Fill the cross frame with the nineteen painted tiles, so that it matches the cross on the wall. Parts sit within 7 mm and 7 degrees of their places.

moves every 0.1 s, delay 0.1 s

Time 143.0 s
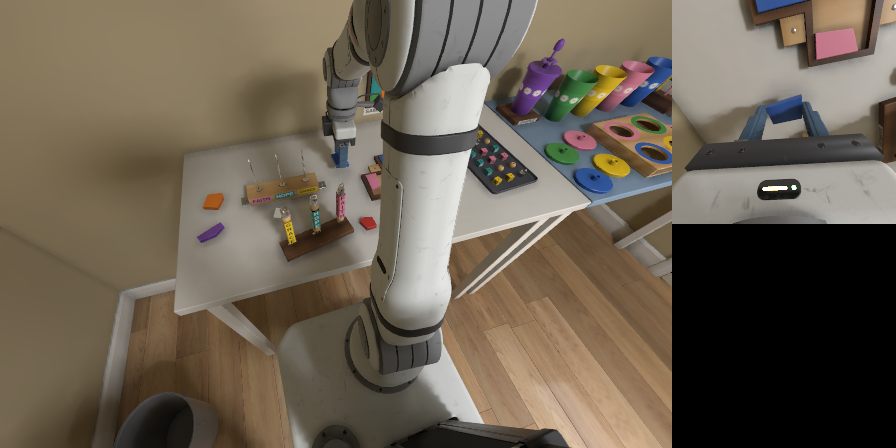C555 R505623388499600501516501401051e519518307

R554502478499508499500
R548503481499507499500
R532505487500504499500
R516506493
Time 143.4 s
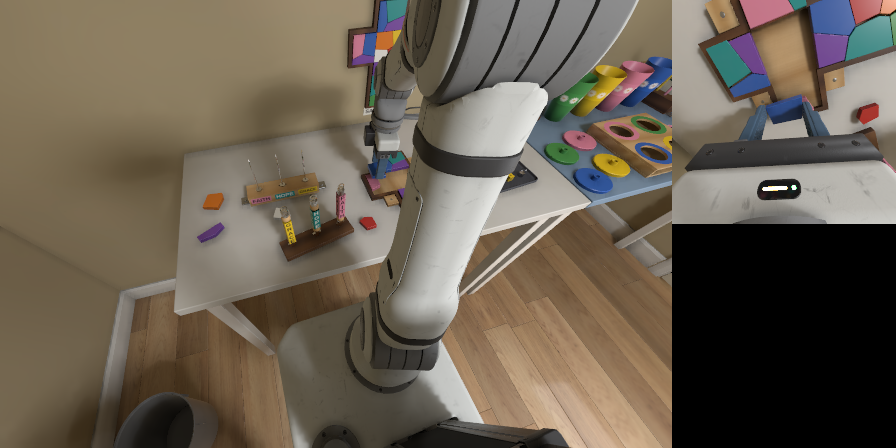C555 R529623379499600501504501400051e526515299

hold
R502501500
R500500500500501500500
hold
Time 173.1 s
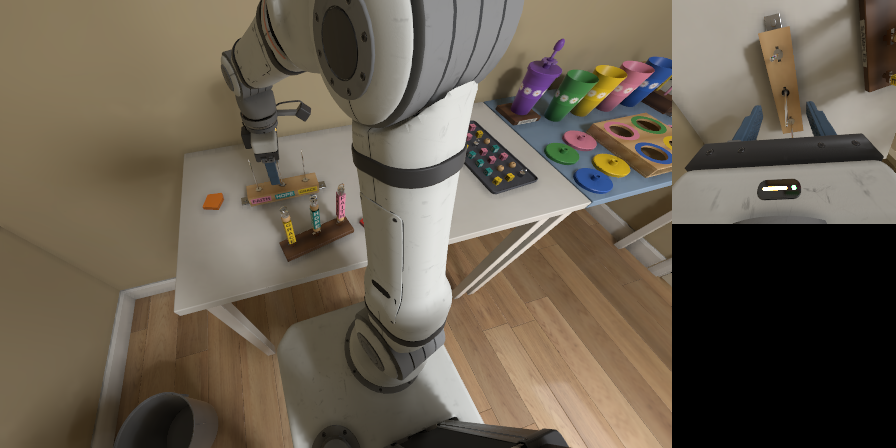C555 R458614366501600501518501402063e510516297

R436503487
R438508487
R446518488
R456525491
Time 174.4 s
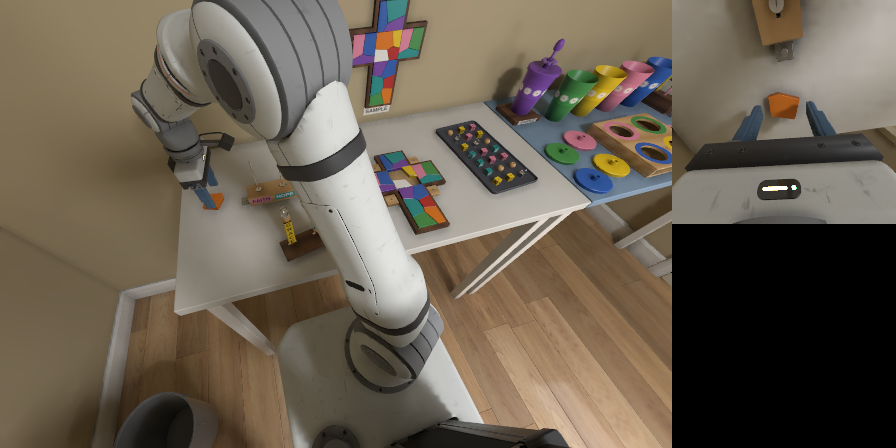C555 R422626358500600501518501402063e487525306

R500509500
hold
hold
R500500500500500500479
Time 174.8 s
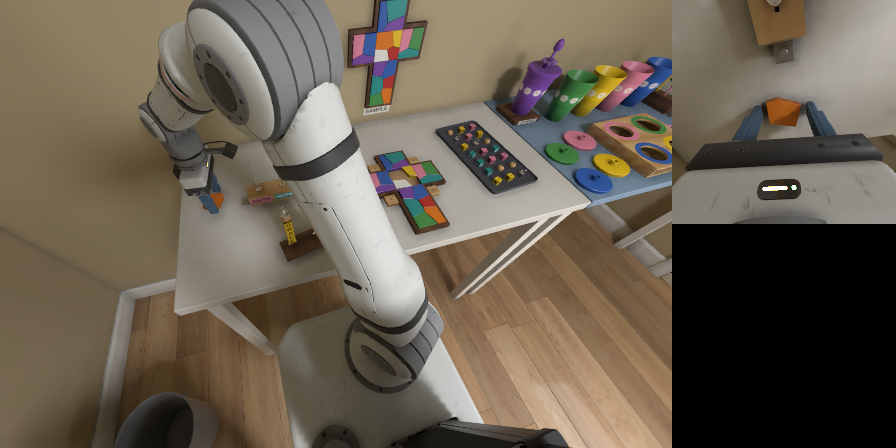C555 R422631358500600501518501402063e486526307

hold
hold
hold
hold
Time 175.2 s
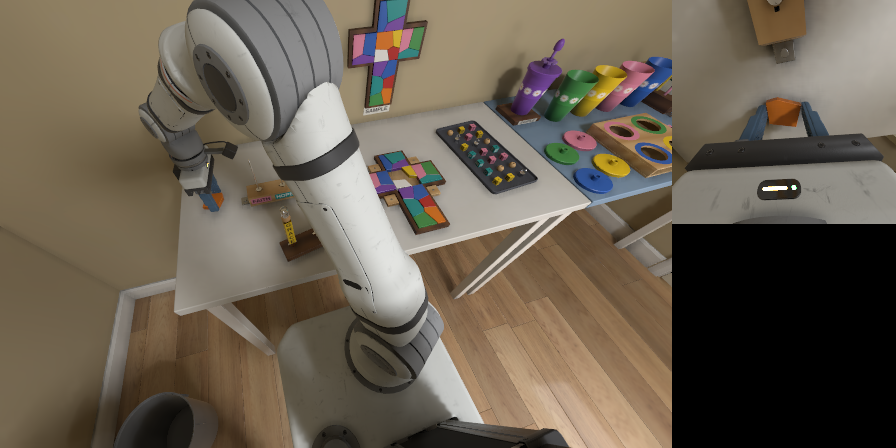C555 R422631358500600501518501402049e486526307

hold
R500500500500500500493
hold
R500500500500500500504
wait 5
R501495500
R502488501500502500500
R508475505500509500500
R516466511500516500500
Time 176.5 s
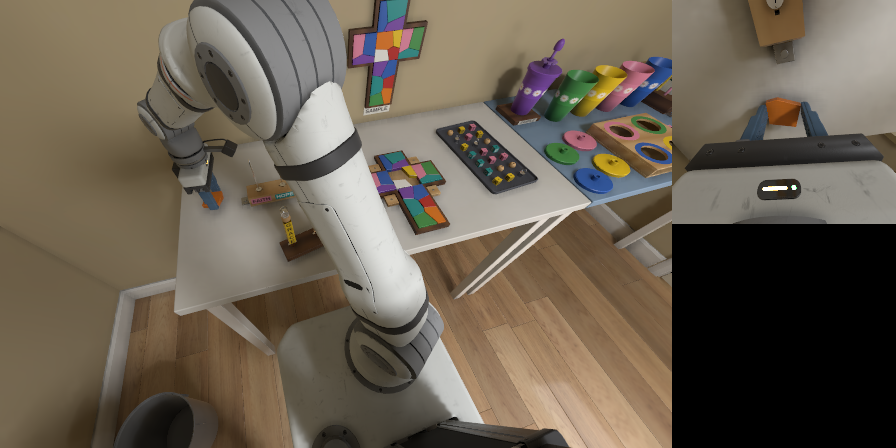C555 R422629358500600501517501401048e487525307

R528467520500521500500
R538475528500524500500
R544484532500525500500
R547491533500525499500
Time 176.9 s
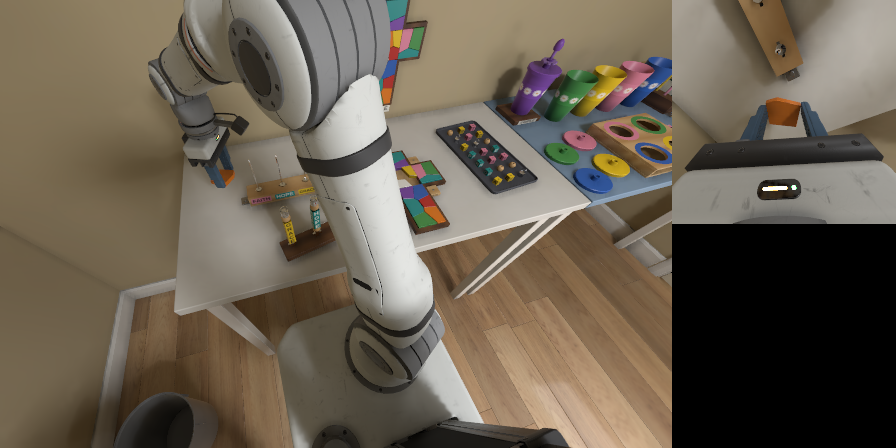C555 R434616367499600501487500401048e495521305

R548496533500525499500
R548499533501525499500
R550500530501525500500
R552501526500526500500
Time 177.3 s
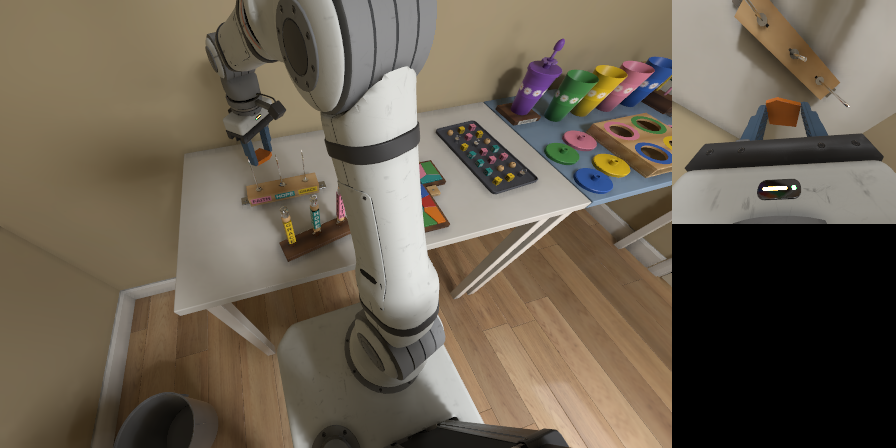C555 R455613381500600501451500413048e503520308

R555502520500526499500
R556503514500525499500
R557503508501522499500
R559504503501518499500
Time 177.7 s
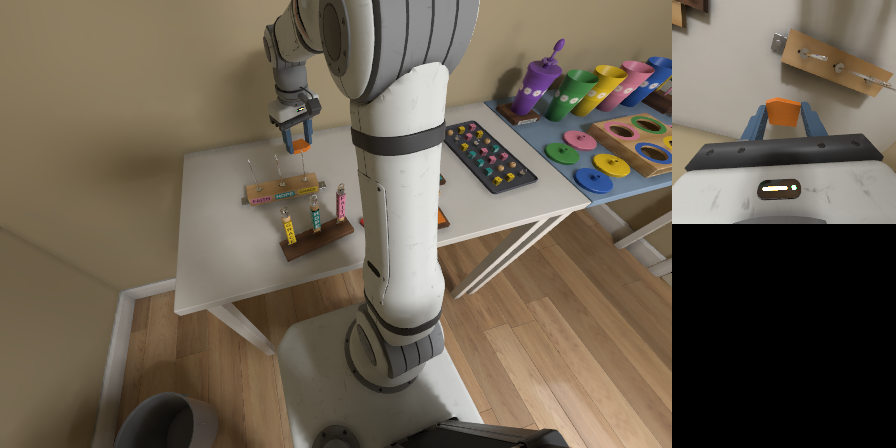C555 R478614391500600500421500438048e511519310

R559504497500510500500
R559505492
R558505487500500499500
R558506484500500499500
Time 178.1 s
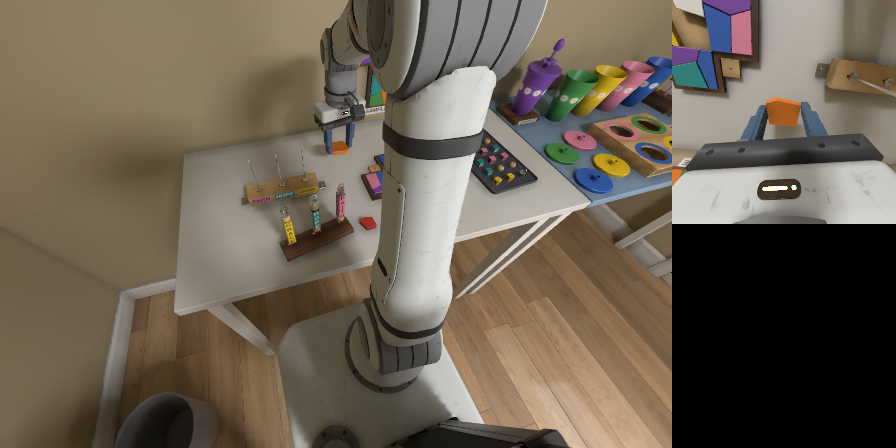C555 R504616390499600501412500453048e519517306

R557507483
R556508483
R551512485
R543515487
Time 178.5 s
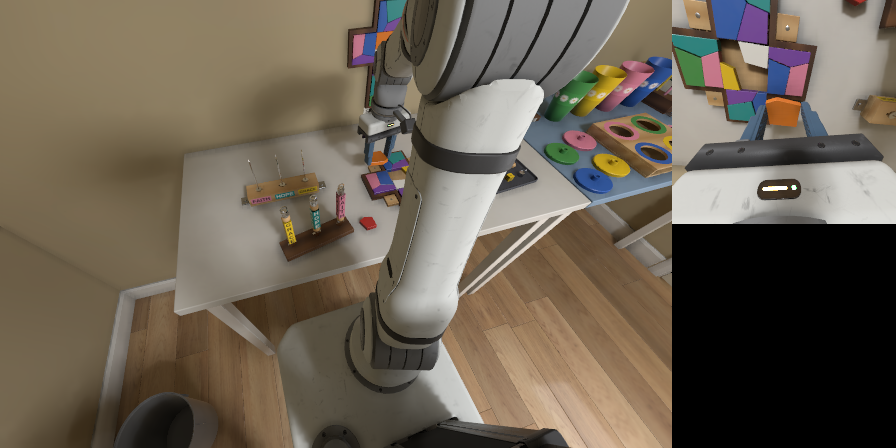C555 R529619383499600501411500454048e526515300

R527515492
R511511496
R502506500
R500502500
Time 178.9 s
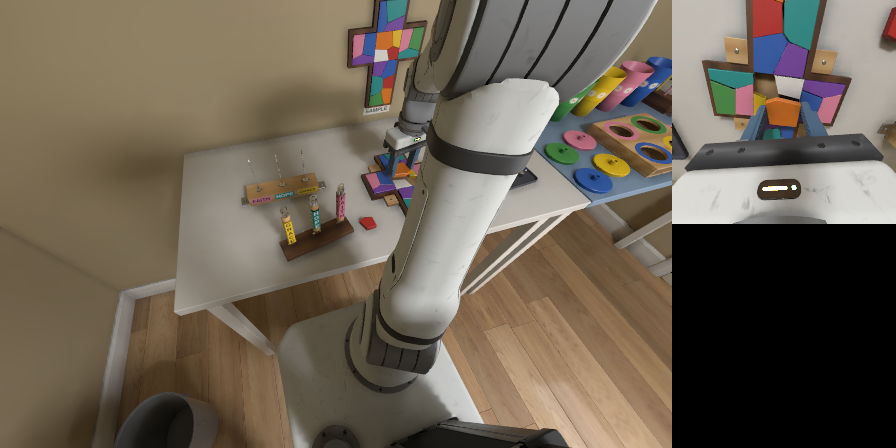C555 R542625379500600501412500453048e529516301

hold
hold
R500501500
R500503500
R500504500
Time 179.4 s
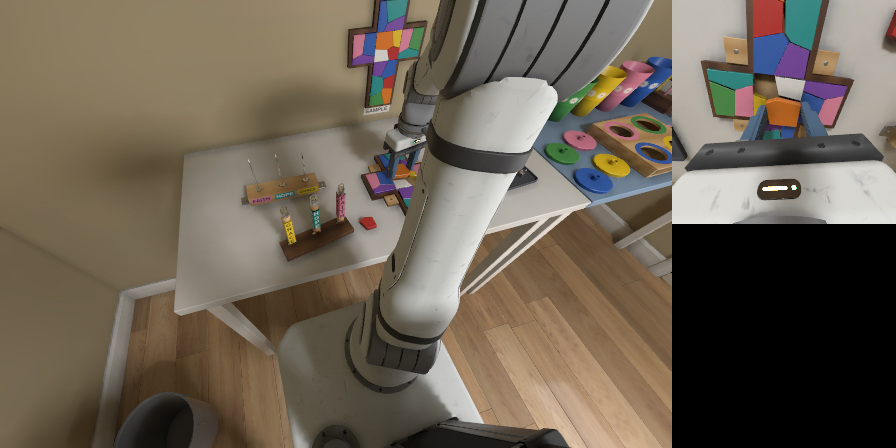C555 R542626379500600501412501453048e529516301

R500504500
R500505500
R499505500500499500500
R497503501
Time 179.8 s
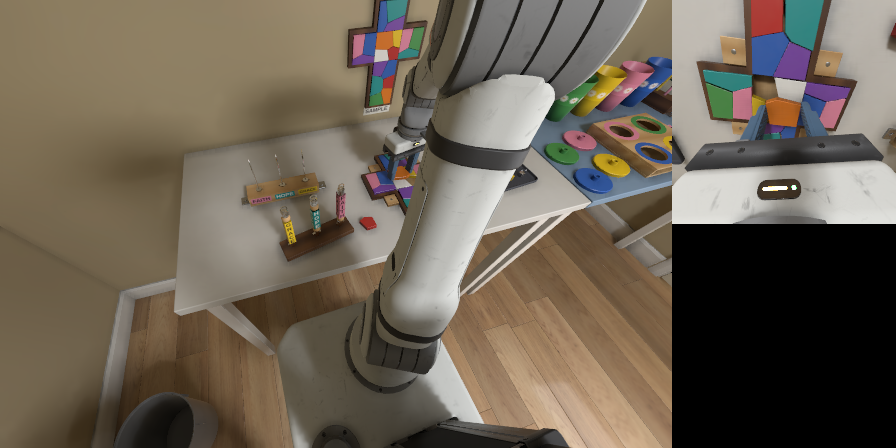C555 R542628379500600501412501453048e529516302

R496501501
hold
hold
hold
R499500500500500500510
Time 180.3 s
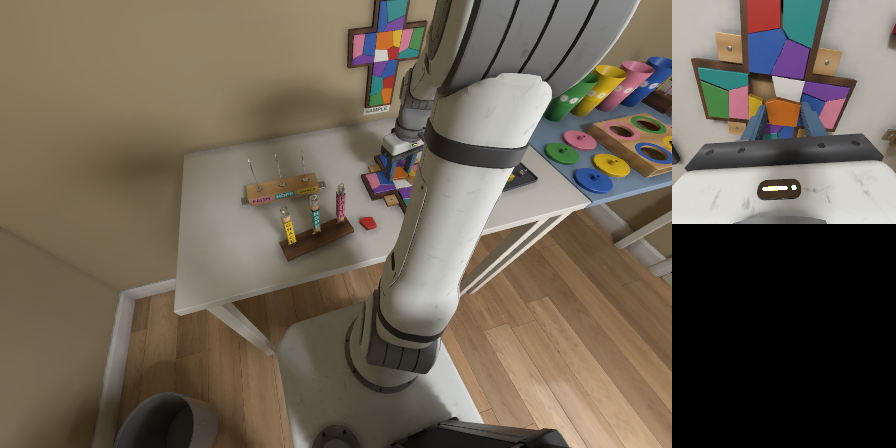C555 R541628379500600501412501452048e529516303

R499500500500500500507
hold
hold
R501497500500499500500
R500492500500498500500
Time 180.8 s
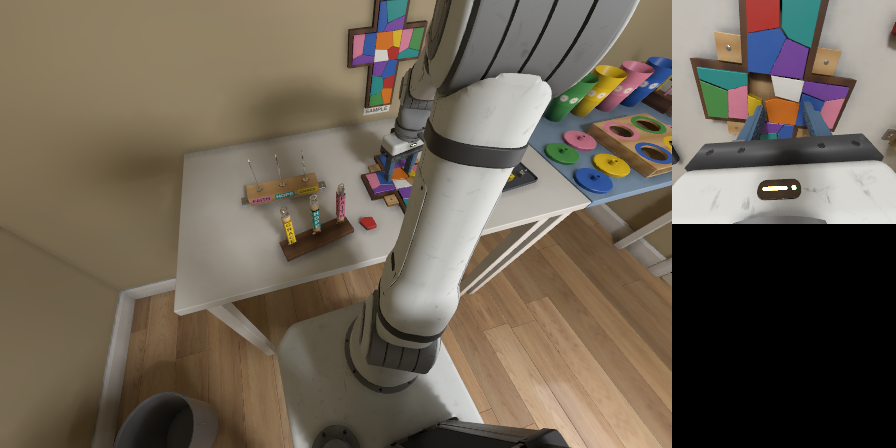C555 R541628379500600501412501452055e529516303

R499490497500491500493
R496491493500479500500
R494493491500469500500
R494494489500464500500
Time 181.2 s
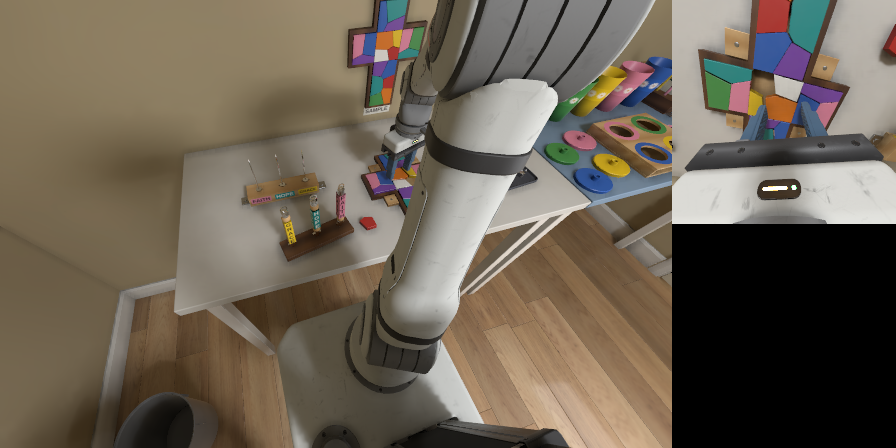C555 R540625378500600501421501439048e528515300

R494496488500461500500
R493497487500458500500
R492498486500456500500
R491499486500455500500
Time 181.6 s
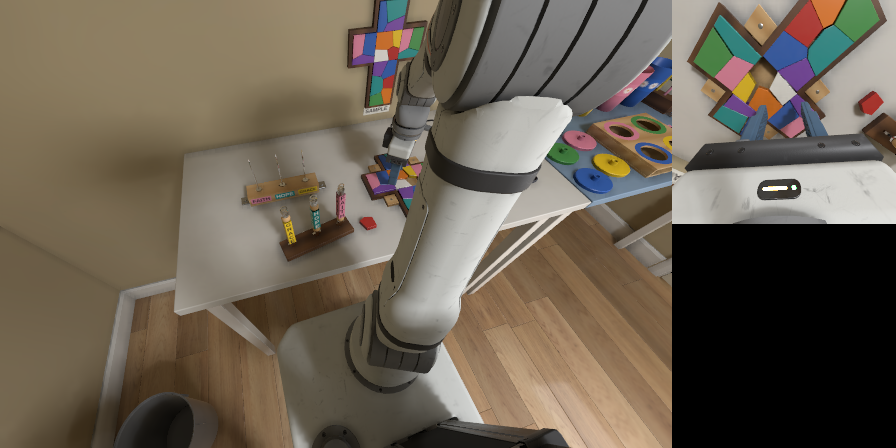C555 R537623373500600501468501405048e527514294

R491499486500455500500
R492499486500455500500
R492499486500454500500
R492499486500454500500
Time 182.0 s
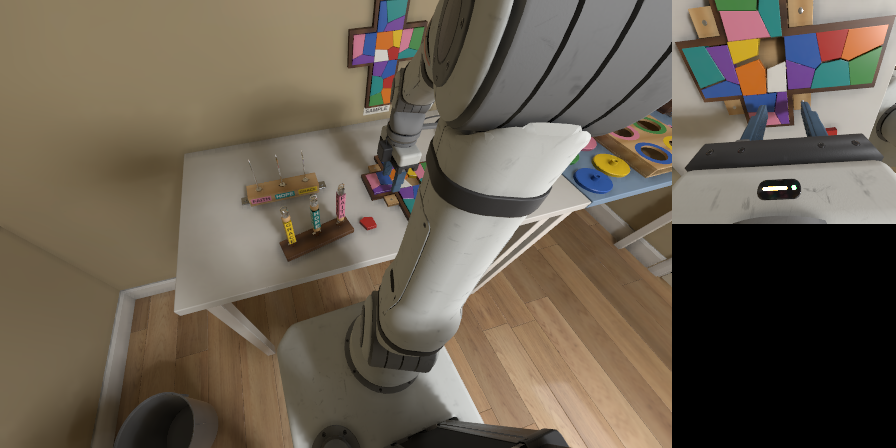C555 R534623367500600501535501406048e526513288

R492499486500454500500
R492500485500454499500
R492500485500454499500
R491500486499454500500
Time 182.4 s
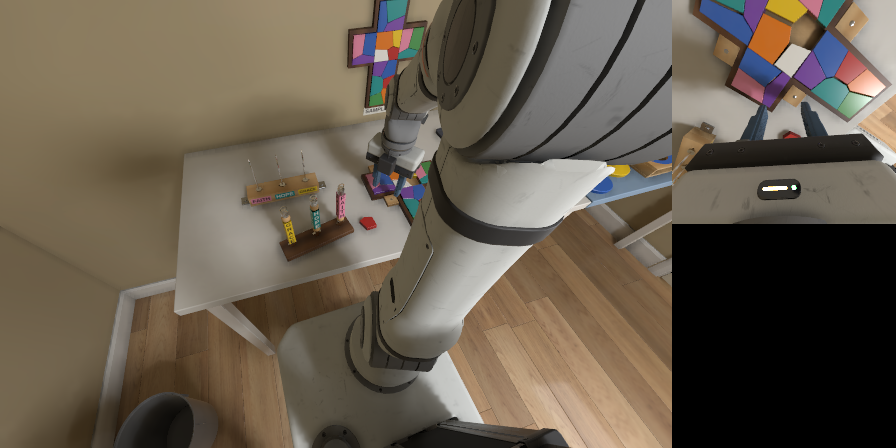C555 R530622360500600501587500451048e525513281

R492500486499454500500
R492500486500454500500
R492500485500454500500
R492500486500454500500
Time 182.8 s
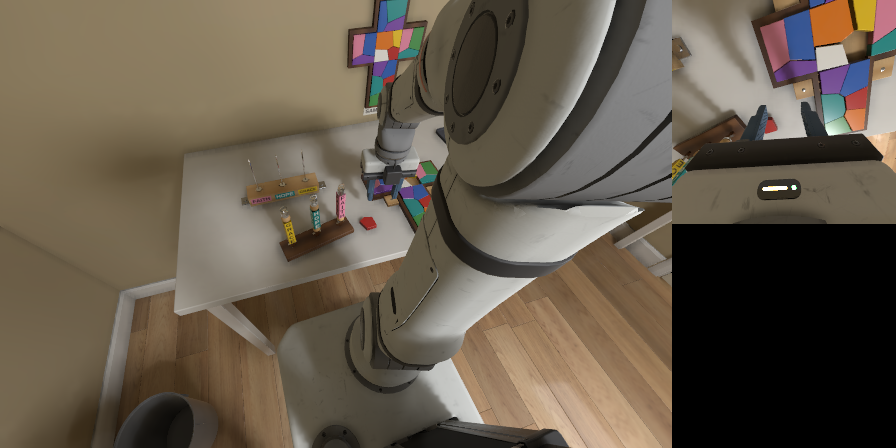C555 R526622354500600501598499518048e524512275

R492500486500455500500
R491500486500456500500
R492501487500457500500
R493501488500459500500
